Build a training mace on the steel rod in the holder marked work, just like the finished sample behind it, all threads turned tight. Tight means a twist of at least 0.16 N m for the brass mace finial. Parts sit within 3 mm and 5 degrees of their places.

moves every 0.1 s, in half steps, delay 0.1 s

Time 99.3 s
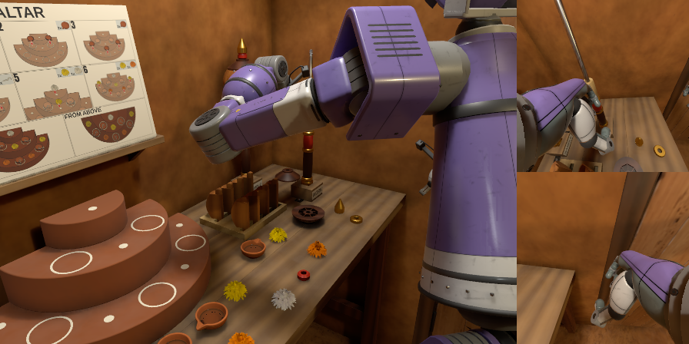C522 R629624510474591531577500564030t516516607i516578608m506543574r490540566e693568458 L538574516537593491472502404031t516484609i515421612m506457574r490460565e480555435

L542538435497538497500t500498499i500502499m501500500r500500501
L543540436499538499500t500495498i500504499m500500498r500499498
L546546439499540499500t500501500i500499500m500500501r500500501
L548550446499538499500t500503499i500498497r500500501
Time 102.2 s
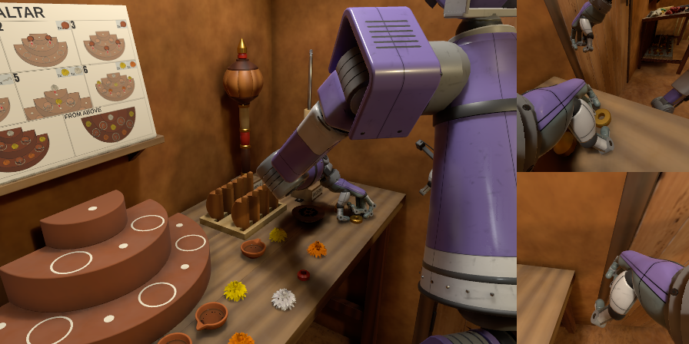C522 R629624510474591531577500563030t516516607i516578608m506543574r490540566e693568458 L573642496510591460402502480027t516482607i516424607m506456574r490460566e514582449

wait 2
Lt500494500i500505501
L499502499t501489500i501511501
Lt500498500i500501500m500500499r500500499
Lt500498499i501501498m500500497r500500497
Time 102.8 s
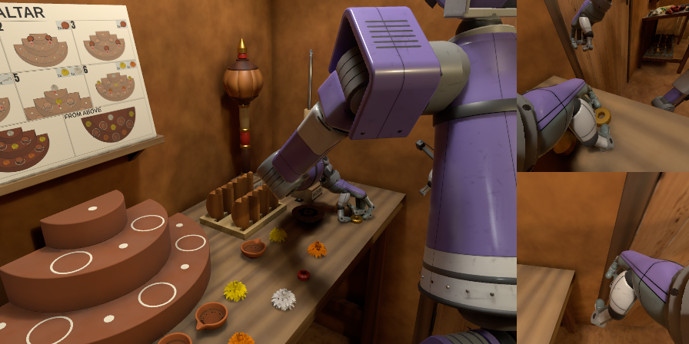C522 R629624510474591531577500564030t516516607i516578608m506543574r490540566e693568458 L572642496510591461402502480020t517478607i517429608m506456575r490460567e514582449

Lt500495498i501504497
Lt500494498m500500497r500500497
Lt500493498i501507498m500500497r500500497
Lt500493498i501507498m500500497r500500497
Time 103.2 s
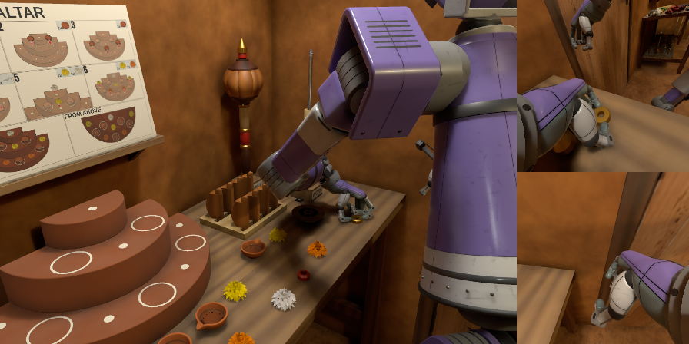C522 R629624510474591531577500564030t516516607i516578608m506543574r490540566e693568458 L572642496510591461402502480018t517476606i517430607m506456571r490460563e514582448

L500496500m500500497r500500497
L500478500t500494499i500506499m500500497r500500497
L499454501t500497499i500504499m500500497e476486502
L499424504500498500500i500503499m500500497r500499498e466478504
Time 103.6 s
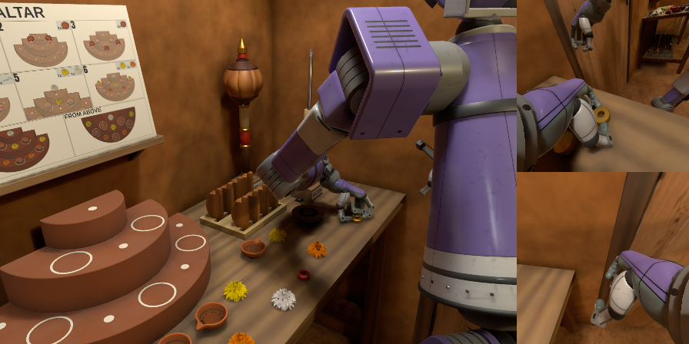C522 R629624510474591531577500564030t516516607i516578608m506543574r490540566e693568458 L572641496510591461402502480018t517476606i517430607m506456568r490460560e513582448

L497402506500494500500m500499498e463472504
L493392510499488499500t501496499i501504499m500499498r500499499
L488392516499482499500t501495499i501505499r500499499
L484394523499474499500t501494498i501506498m500500499
